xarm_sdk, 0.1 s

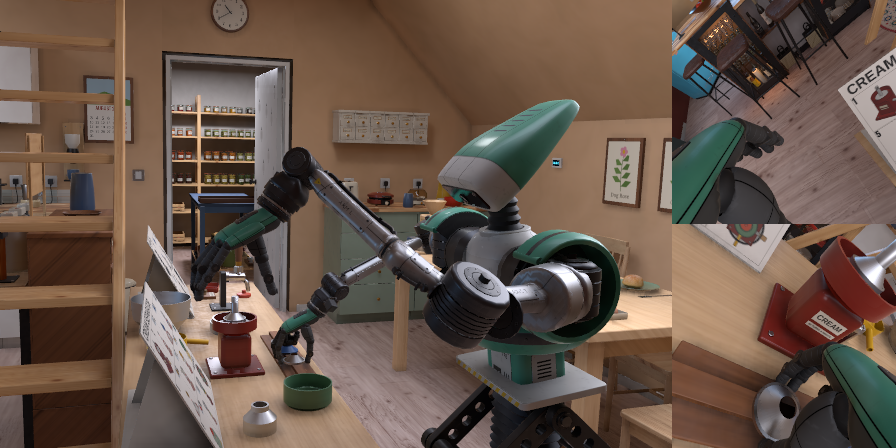R 373 -473 26, 1 -1 -100, 98 -18 1, 55, tips 15 11 125, 24 81 126, 7 81 126, -10 40 66, -21 39 59. L 604 135 362, 0 0 -100, -100 0 0, 96, tips 15 12 123, 21 -106 124, 4 -106 125, -13 -107 122, -28 -104 102. Base. Camera 731 1149 598, -27 -95 -12, -96 27 2
right.set_servo_cartesian([373.1, -472.7, 26.5, 179.4, 0.6, 79.7])
right.set_gripper_position(489)
right.move_thumb(14.7, 11.1, 124.8)
right.move_index(23.5, 81.3, 125.9)
right.move_middle(6.6, 81.4, 125.9)
right.move_ring(-9.9, 39.8, 66.1)
right.move_little(-21.1, 39.1, 59.2)
left.set_servo_cartesian([604.1, 134.8, 361.9, 179.9, -0.1, -89.9])
left.set_gripper_position(850)
left.move_thumb(15.1, 12.0, 123.1)
left.move_index(21.1, -105.7, 124.2)
left.move_middle(4.0, -106.2, 125.3)
left.move_ring(-12.5, -106.9, 121.5)
left.move_little(-28.1, -104.4, 102.2)
base.move(0.0, 0.0, 0.0)

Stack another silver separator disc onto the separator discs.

right.set_gripper_position(359)
right.move_thumb(14.7, 12.4, 124.3)
right.move_index(23.5, 80.5, 125.4)
right.move_middle(6.6, 79.0, 124.9)
right.move_ring(-10.0, 40.6, 65.7)
right.move_little(-21.5, 39.9, 58.6)
left.set_servo_cartesian([604.1, 134.7, 361.9, 179.9, -0.1, -89.9])
base.move(0.0, -0.1, 0.0)
